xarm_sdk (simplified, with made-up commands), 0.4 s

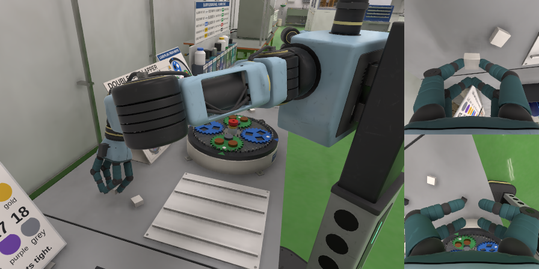R 383 -309 155, 0 0 -100, -99 -11 0, 19, tips 19 -17 109, 19 18 109, -19 17 109, -19 -17 109. L 331 507 58, -12 32 -94, -94 -34 0, 20, tips 19 18 130, 19 -18 131, -19 -6 127, -19 5 127. Base. Camera -222 680 503, 66 -58 -47, -65 -76 3
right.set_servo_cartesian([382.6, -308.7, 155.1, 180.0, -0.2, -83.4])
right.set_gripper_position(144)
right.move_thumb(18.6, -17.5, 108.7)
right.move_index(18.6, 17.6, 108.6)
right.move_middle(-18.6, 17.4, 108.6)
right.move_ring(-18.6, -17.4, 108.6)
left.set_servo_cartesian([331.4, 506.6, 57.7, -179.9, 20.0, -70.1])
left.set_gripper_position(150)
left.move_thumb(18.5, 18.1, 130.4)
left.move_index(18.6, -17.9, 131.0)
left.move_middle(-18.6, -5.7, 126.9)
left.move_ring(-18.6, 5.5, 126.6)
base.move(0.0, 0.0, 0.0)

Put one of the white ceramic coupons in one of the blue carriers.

right.set_servo_cartesian([382.8, -309.1, 154.9, 180.0, -0.1, -83.4])
right.set_gripper_position(146)
right.move_thumb(18.6, -17.6, 108.8)
right.move_index(18.6, 17.9, 108.7)
right.move_middle(-18.6, 17.3, 108.7)
right.move_ring(-18.6, -17.7, 108.8)
left.set_servo_cartesian([352.2, 396.5, 86.8, -179.9, 20.2, -89.7])
left.set_gripper_position(40)
left.move_thumb(18.5, 0.4, 123.3)
left.move_index(18.6, 8.1, 119.0)
left.move_middle(-18.6, 6.2, 120.8)
left.move_ring(-18.6, -6.3, 120.6)
base.move(0.1, 0.1, 0.0)
